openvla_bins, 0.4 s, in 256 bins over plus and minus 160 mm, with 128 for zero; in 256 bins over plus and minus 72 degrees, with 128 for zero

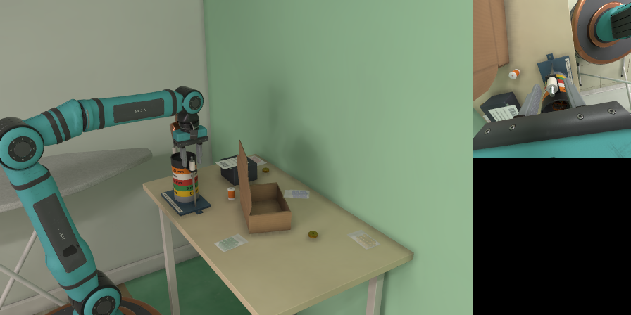R -156 15 1651, 3 91 40, -88 22 -43, 45. Camera 870, -3 -91 -41

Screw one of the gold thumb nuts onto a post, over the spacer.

132 111 118 128 129 128 104
